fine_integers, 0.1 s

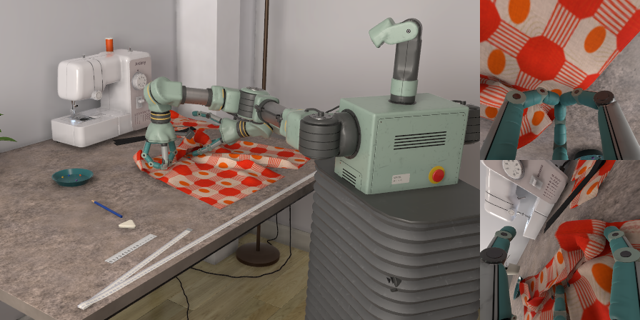R 674 344 50, 64 70 -31, -20 -23 -95, 142, tips 0 -82 147, 71 41 147, -71 41 147. L 456 534 27, 0 0 -100, -100 -4 0, 3, tips 0 8 132, 8 -5 133, -9 -5 132. Camera -1221 874 655, 89 -31 -33, -33 -95 2
67357,34429,4969,-17836,6908,-5061,14210,0,-8204,14658,7090,4105,14663,-7079,4068,14717,45586,53387,2667,-22608,21797,-11,282,0,842,13211,839,-467,13256,-898,-486,13243

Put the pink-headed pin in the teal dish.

67307,34383,4278,-17917,6944,-5049,14210,0,-8180,14669,7023,4909,14498,-7479,5368,14117,45871,55628,4987,-22610,21803,-11,0,0,519,12984,353,-175,12892,-393,-173,12884
